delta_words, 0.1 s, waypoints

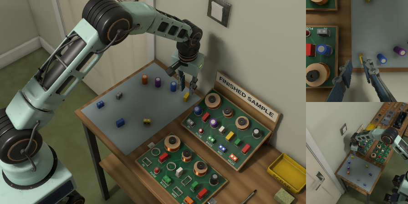R 112 1024 907, 5 99 9, -85 0 53, 28. Base. Camera 1131, -1 77 63, 100 1 0

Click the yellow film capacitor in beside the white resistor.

R right 4 down 36 away 31 ccw 1 B500500500
